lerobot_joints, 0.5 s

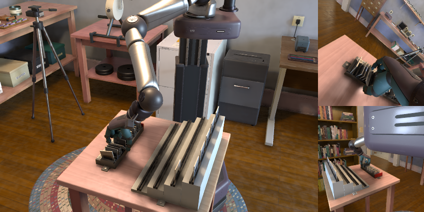R joints 53 109 74 62 49 -91 -51, 551 -302 47, -1 -1 -100, -33 -94 2, 36, tips 15 12 125, 15 82 125, 7 44 74, -10 41 66, -21 39 59. Torso joints 878. Base. Camera 1408 -150 720, -86 -1 -51, -2 100 2
{"j1.pos": 52.9, "j2.pos": 108.7, "j3.pos": 74.1, "j4.pos": 62.2, "j5.pos": 49.0, "j6.pos": -90.8, "j7.pos": -50.6, "grip.pos": 37, "thumb_x.pos": 14.6, "thumb_y.pos": 11.7, "thumb_z.pos": 124.6, "index_x.pos": 14.9, "index_y.pos": 81.5, "index_z.pos": 125.1, "middle_x.pos": 6.6, "middle_y.pos": 43.8, "middle_z.pos": 74.0, "ring_x.pos": -10.0, "ring_y.pos": 40.6, "ring_z.pos": 65.8, "little_x.pos": -21.4, "little_y.pos": 39.3, "little_z.pos": 59.4, "t1.pos": 878.4, "forward.pos": 0.0, "left.pos": 0.0, "turn_left.pos": 0.0}

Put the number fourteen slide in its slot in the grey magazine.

{"j1.pos": 53.0, "j2.pos": 108.7, "j3.pos": 74.1, "j4.pos": 62.3, "j5.pos": 49.0, "j6.pos": -90.9, "j7.pos": -50.6, "grip.pos": 27, "thumb_x.pos": 15.6, "thumb_y.pos": 19.3, "thumb_z.pos": 123.9, "index_x.pos": 15.8, "index_y.pos": 72.7, "index_z.pos": 124.3, "middle_x.pos": 6.6, "middle_y.pos": 43.8, "middle_z.pos": 73.0, "ring_x.pos": -10.0, "ring_y.pos": 40.6, "ring_z.pos": 64.8, "little_x.pos": -21.4, "little_y.pos": 39.3, "little_z.pos": 58.4, "t1.pos": 878.4, "forward.pos": 0.0, "left.pos": 0.0, "turn_left.pos": 0.0}
